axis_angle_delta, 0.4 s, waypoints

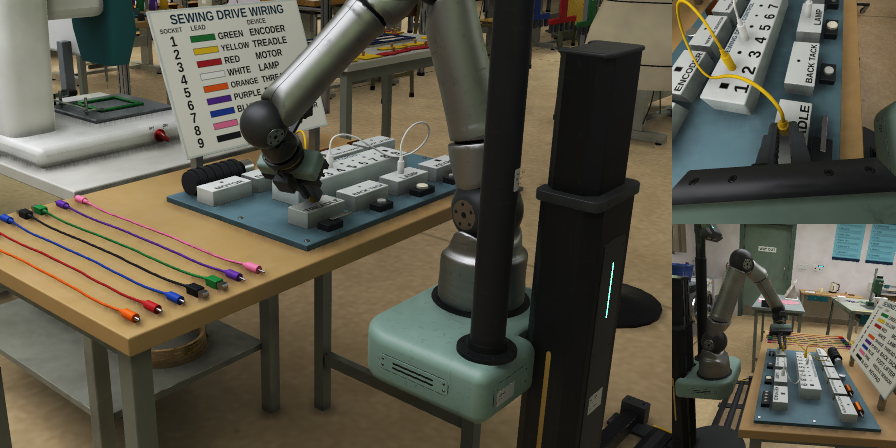R 362 77 66, 18 -68 -71, -97 -26 0, 12. Base. Camera -643 1134 539, 63 -70 -34, -74 -67 1

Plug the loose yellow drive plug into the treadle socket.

position: 0.0 -0.1 -1.3; rotation: 0.87 0.49 0.04 0.7; gripper: 0.0
